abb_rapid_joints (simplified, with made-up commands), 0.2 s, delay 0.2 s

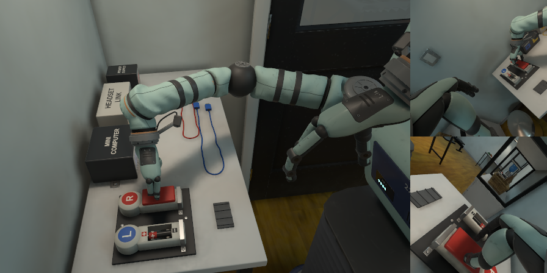R joints 102 51 -67 61 148 -91 -30, 648 -125 66, -1 0 -100, 3 100 0, 16, tips 13 19 105, 13 58 105, 6 37 62. L joints 159 69 -79 109 153 -122 118, 403 99 345, 0 0 -100, -100 0 0, 81, tips 13 10 103, 18 -89 104, 3 -90 105. Torso joints 123. Base. Camera 590 343 628, -9 -75 -66, -99 14 -2
T_ROB_R: MoveAbsJ [101.5,50.6,-66.6,61.0,148.3,-91.2,-30.3], v10, fine, tool0;
T_ROB_R: g_MoveTo 16.0;
T_ROB_R: Set_thumb [12.8,18.7,104.7];
T_ROB_R: Set_index [12.8,57.9,105.3];
T_ROB_R: Set_middle [5.7,36.6,62.4];
T_ROB_L: MoveAbsJ [159.2,68.6,-79.3,108.8,152.5,-122.0,117.8], v10, fine, tool0;
T_ROB_L: g_MoveTo 80.6;
T_ROB_L: Set_thumb [12.7,10.3,103.3];
T_ROB_L: Set_index [17.8,-89.0,104.3];
T_ROB_L: Set_middle [3.4,-89.5,105.3];
Set_torso [122.6];
Set_base [0.0,0.0,0.0];

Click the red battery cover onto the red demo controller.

T_ROB_R: MoveAbsJ [100.3,50.4,-66.5,61.4,147.4,-90.2,-31.1], v40, fine, tool0;
T_ROB_R: g_MoveTo 10.1;
T_ROB_R: Set_thumb [12.9,23.8,103.1];
T_ROB_R: Set_index [12.8,52.9,104.1];
T_ROB_R: Set_middle [5.7,36.6,61.2];
Set_base [0.0,-0.1,0.0];
